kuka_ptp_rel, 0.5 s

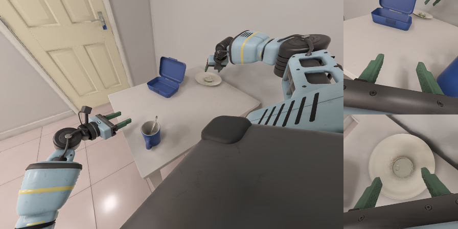R joints -26 104 41 61 -95 50 39, 518 -788 108, 35 -42 -84, -77 -64 0, 78. L joints 79 0 -44 67 -96 51 -55, 602 -152 74, 13 -94 -32, -99 -14 0, 65. Torso joints 328. Camera 194 -57 478, 47 -49 -74, -72 -70 0

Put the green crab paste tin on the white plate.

R: PTP_REL {A1 3.83, A2 -2.20, A3 0.13, A4 3.73, A5 -3.85, A6 2.90, A7 1.72}
L: PTP_REL {A1 -0.02, A2 0.04, A3 0.00, A4 0.08, A5 -0.01, A6 0.00, A7 0.04}
